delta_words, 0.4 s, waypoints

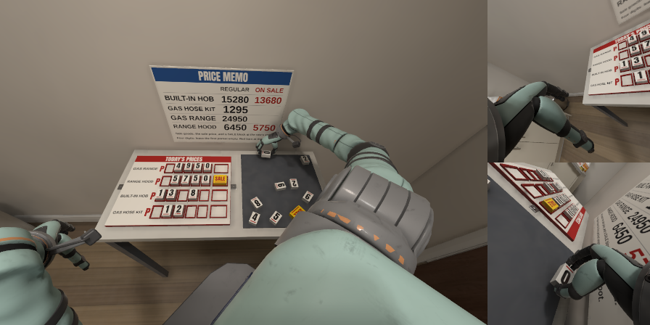R 128 585 564, 0 100 0, -100 0 10, 35, tips 13 16 104, 18 64 105, 3 64 105. L -328 413 113, 0 100 0, 73 0 -69, 81, tips 13 10 103, 18 -89 104, 3 -90 105. Base. Head -47 47. Camera 631, 4 76 65, 100 -5 0

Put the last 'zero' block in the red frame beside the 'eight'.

R left 51 up 24 near 42 ccw 20 close 14t500507499i500495499m500497499 L right 0 B500500500
